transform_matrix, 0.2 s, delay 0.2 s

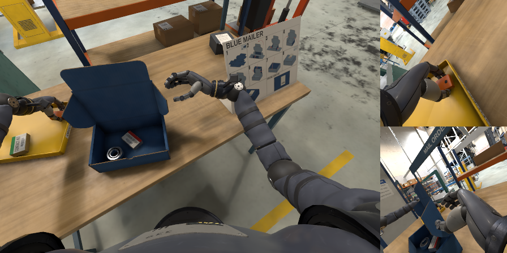R 533 18 1017, -38 91 -19, 83 42 36, 45, tips 15 17 124, 21 77 125, 4 77 125, -12 77 121, -27 80 109. L 602 522 843, 0 0 -100, -100 -1 0, 36, tips 15 -29 125, 22 -79 127, 3 -81 128, -10 -40 66, -22 -39 59. Base. Head -5 57. Camera 120 -6 1427, 54 -5 -84, -9 -100 0
right matrix: -0.405 0.832 -0.380 0.533 0.019 0.423 0.906 0.018 0.914 0.360 -0.188 1.017; gripper: 0.045; thumb: 0.015 0.017 0.124; index: 0.021 0.077 0.125; middle: 0.004 0.077 0.125; ring: -0.012 0.077 0.121; little: -0.027 0.080 0.109
left matrix: 0.010 -1.000 -0.003 0.602 -1.000 -0.010 -0.003 0.522 0.003 0.003 -1.000 0.843; gripper: 0.036; thumb: 0.015 -0.029 0.125; index: 0.022 -0.079 0.127; middle: 0.003 -0.081 0.128; ring: -0.010 -0.040 0.066; little: -0.022 -0.039 0.059
base: 0.000 0.000 0.000
head: -0.087 0.997

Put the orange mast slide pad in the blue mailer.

left matrix: -0.015 -0.998 0.060 0.554 -0.998 0.011 -0.068 0.507 0.067 -0.061 -0.996 0.896; gripper: 0.021; thumb: 0.015 -0.041 0.122; index: 0.022 -0.073 0.126; middle: 0.003 -0.076 0.127
